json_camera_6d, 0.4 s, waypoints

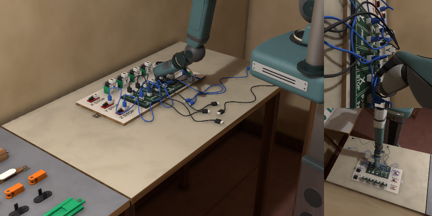R 9 -103 1888, 3 44 90, -100 -6 6, 0, tips 12 36 124, 16 58 126, 7 45 65. Base. Camera 867, -1 -87 -49
{"arm": {"position": [0.009, -0.103, 1.888], "rotation": [-0.077, 0.896, -0.436, -0.997, -0.056, 0.060], "gripper": 0.000, "thumb": [0.012, 0.036, 0.124], "index": [0.016, 0.058, 0.126], "middle": [0.007, 0.045, 0.065]}, "base": [0.000, 0.000, 0.000]}

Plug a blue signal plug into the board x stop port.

{"arm": {"position": [0.012, -0.114, 1.877], "rotation": [-0.138, 0.863, -0.485, -0.990, -0.102, 0.098], "gripper": 0.000, "thumb": [0.016, 0.047, 0.122], "index": [0.018, 0.046, 0.122], "middle": [0.007, 0.045, 0.064]}, "base": [0.000, 0.000, 0.000]}
